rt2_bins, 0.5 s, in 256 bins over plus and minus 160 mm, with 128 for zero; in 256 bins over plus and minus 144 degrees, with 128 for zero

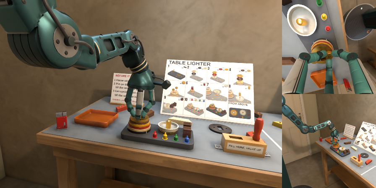R 492 -251 87, -3 6 -100, -42 90 7, 17, tips 0 -16 151, 15 8 151, -15 8 151. Base. Camera -83 -226 300, 97 -5 -24, -4 -100 4

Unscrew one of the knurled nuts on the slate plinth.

0 128 128 128 128 128 135 252 128 128 128 129 128 128 127 128 129 128 128 128
